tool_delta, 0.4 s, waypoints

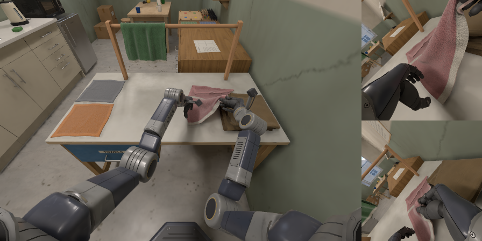R 205 451 540, -64 29 71, 77 24 59, 0, tips 15 42 124, 22 53 126, 3 49 126, -12 47 122, -28 49 109. L 44 577 582, 9 100 3, -35 6 -93, 54, tips 15 -12 124, 21 -81 126, 4 -81 125, -12 -81 121, -28 -84 109. Base. Head 0 48. Camera 1436, 0 75 67, 100 0 0

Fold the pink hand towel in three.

R499501498500500500500t507543473i496474486m503486491r500500500l500500500 L510492516496492508499t500500500i500500500m500499500l500500500 E500500
